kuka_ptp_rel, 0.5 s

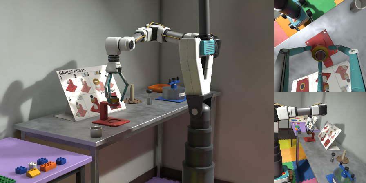R joints 104 12 -98 115 97 -81 73, 448 110 130, 0 0 -100, 88 47 0, 65, tips 0 -39 199, 34 19 199, -34 20 200. Torso joints 322. Base. Camera -744 1829 551, 51 -84 -18, -85 -52 1

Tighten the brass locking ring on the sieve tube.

PTP_REL {A1 -1.83, A2 0.15, A3 1.41, A4 -0.15, A5 -1.11, A6 -1.64, A7 -57.79}
GRIP(66.0)
SET_torso({t1 1.3})
